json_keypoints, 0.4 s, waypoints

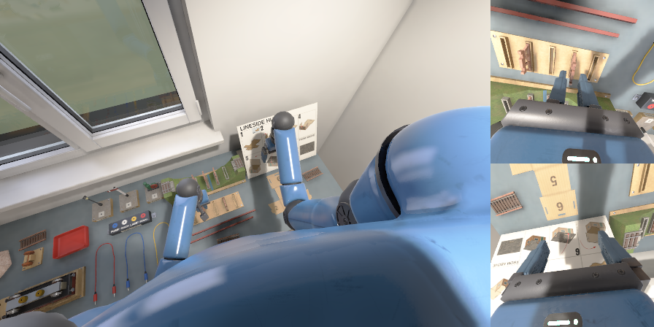R 460 -309 193, 0 0 -100, 0 100 0, 94. L 386 73 88, 0 0 -100, 0 100 0, 24. Base. Camera 91 -24 919, 45 -18 -87, -36 -93 0
{"right": {"points": [460.3, -309.1, 312.7, 460.2, -366.1, 192.7, 460.3, -252.1, 192.7]}, "left": {"points": [385.8, 73.1, 207.8, 385.8, 94.9, 87.8, 385.9, 50.5, 87.9]}, "base": [0.0, 0.0, 0.000]}

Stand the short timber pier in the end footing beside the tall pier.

{"right": {"points": [460.1, -308.9, 313.1, 460.0, -366.0, 193.2, 460.0, -252.0, 193.1]}, "left": {"points": [385.3, 72.5, 181.5, 385.2, 91.3, 61.4, 385.2, 52.9, 61.5]}, "base": [-0.1, -0.1, 0.000]}
